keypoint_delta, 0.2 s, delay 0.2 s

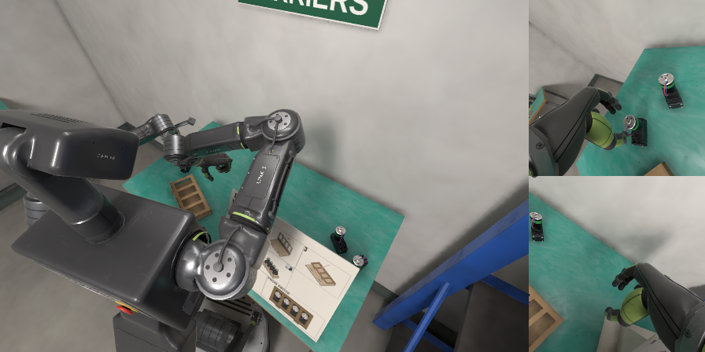R -195 636 564, 0 100 -1, 70 1 71, 43, tips 15 18 124, 23 76 126, 6 76 125, -10 40 66, -21 39 59. L -421 737 825, 0 100 0, 36 0 -93, 44, tips 15 -17 125, 24 -76 126, 6 -76 126, -10 -40 66, -21 -39 59. Base. Camera 1675, -4 76 65, 100 5 0

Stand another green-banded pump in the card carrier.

R525471502491500502506500499t500501500i500499500m500500500r500500500l499500500 L500530505503499496498499504t500500500i500500500m500501499r499500500l501500499 B500500500
